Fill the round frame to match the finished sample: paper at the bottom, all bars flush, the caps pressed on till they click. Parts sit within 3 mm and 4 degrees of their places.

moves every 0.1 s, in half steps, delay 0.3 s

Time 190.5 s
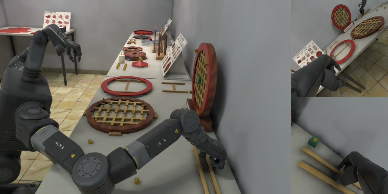C525 R563630396505600499600495496001t515534624i516557625m506543572r490541564l479539558e472605355 L392596595517599496404517521015t515474624i515431625m506457574r490460566l478461559e310601574

R499460498i501490497m500500497r500500497l500500498e504484505
R492428506502496499500
R479406517500490500500m500500497r500500497l500500498
R459412538500480500500
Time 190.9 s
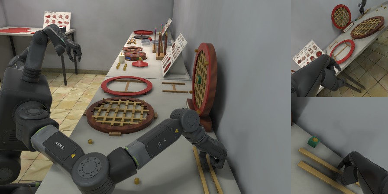C525 R563628396505600500600495496000t515535624i517557625m506543569r490540561l479540555e472604356 L392596595517599496404517521015t515474624i515431625m506457574r490460566l478461559e310601574

R437442562500468500500
R421476579500458500500m500500497r499501498l500501498
R414494587500454500500
R412498588501454502500
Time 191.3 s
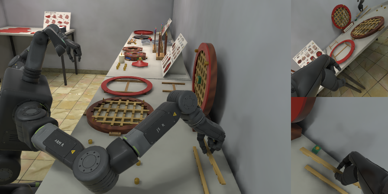C525 R556613403506600500600494508000t515535624i516557626m506544566r491540558l479540553e473600356 L391596595517599496404517521015t515474624i515431625m506457574r490460566l478461559e310601574

R412498588501454502500m500501499r500501499l500501499e491498491
R412498588501454502500
R410498589500454500500
R412502588501454502500r500502499
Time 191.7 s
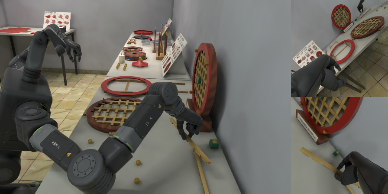C525 R537612421505600502591494541001t515535624i516557626m506544563r490541556l478541551e471600354 L392596595517599496404517521015t515474624i515431625m506457574r490460566l478461559e310601574

R413500590501454502500
R414498587501454502500
R412498588501454502500e523496529
R412498588501454502500
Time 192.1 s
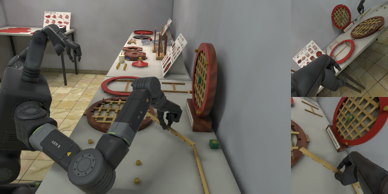C525 R522612436505600503577495563001t515535624i516557626m506545563r490543556l478542551e472601356 L392596595517599496404517521015t515474624i515431625m506457574r490460566l478461559e310600574

R412498588502456499500
R412498588502454499500
R414498587500454500500
R414498587501454502500
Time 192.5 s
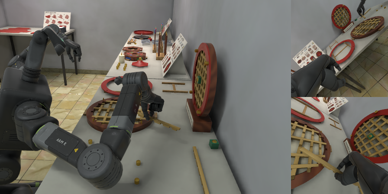C525 R503612455504600504552494585001t515535624i516557626m506545563r490543556l478542551e477600362 L391596595517599496404517521015t515474624i515431625m506457574r490460566l478461559e310601574

R414498587501456502500e537496575
R414506584501456502500
R419518580500458500500
R433538564502466499500
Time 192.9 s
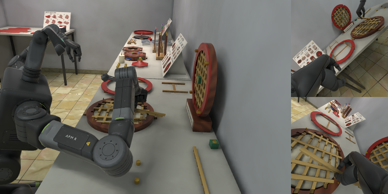C525 R486612472502600505524495597001t515535624i516557626m506545563r490543556l478542551e484601375 L392596595517599496404517521015t515474624i515431625m506457574r490460566l478461559e310601574

R459554538502478499500
R483552515
R496534502501498502500
R499516498
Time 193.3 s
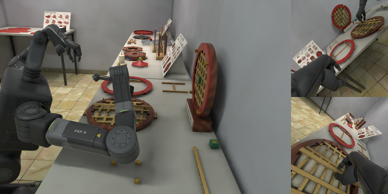C525 R475620483501600505504495600001t515535624i516557626m506545563r490543556l478542551e488604386 L391596595517599496404517521015t515474624i515431625m506457574r490460566l478461559e310601574

hold
hold
hold
hold
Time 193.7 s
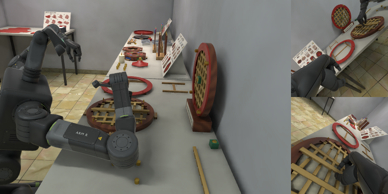C525 R475624484501600505504495600001t515535624i516557626m506545563r490543556l478542551e487607386 L391596595517599496404517521015t515474624i515431625m506457574r490460566l478461559e310601574

hold
hold
R500498496
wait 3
Rt502510497l501499502
hold
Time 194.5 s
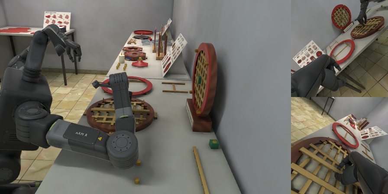C525 R475624483501600505504495600001t515535624i516557626m506545563r490543556l478542551e487607386 L391596595517599496404517521015t515474624i515431625m506457574r490460566l478461559e310601574

hold
hold
Rl501499501
hold
hold
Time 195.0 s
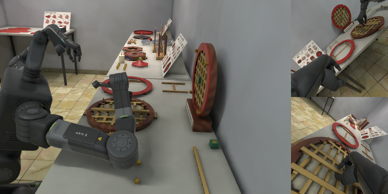C525 R475624483501600505504495600001t515535624i516557626m506545563r490543556l479540553e487607386 L391596595517599496404517521015t515474624i515431625m506457574r490460566l478461559e310601574

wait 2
R498498496
R496500493501500497500
R497502490
R499506494
R498508496
R497510499
R498506496
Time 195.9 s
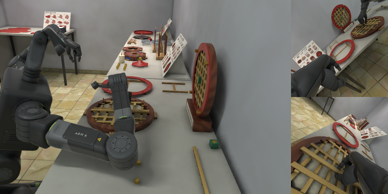C525 R475624482502600506504494600001t515535624i516557626m506545563r490543556l479540553e487607384 L391596595517599496404517521015t515474624i515431625m506457574r490460566l478461559e310601574

hold
R498500496
R497500499
R498500501
